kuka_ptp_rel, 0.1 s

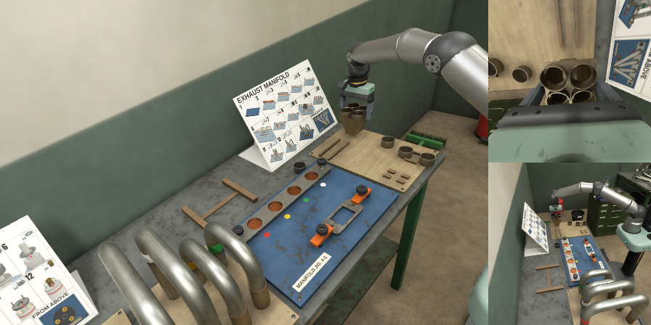R joints 19 58 -10 51 9 71 62, 679 -272 91, 0 0 -100, 100 2 0, 94. Torso joints 535. Base. Camera 133 662 675, 67 -47 -58, -66 -74 -16

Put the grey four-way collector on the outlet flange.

PTP_REL {A1 -0.01, A2 -0.04, A3 0.00, A4 0.07, A5 0.00, A6 -0.04, A7 0.00}
GRIP(83.4)
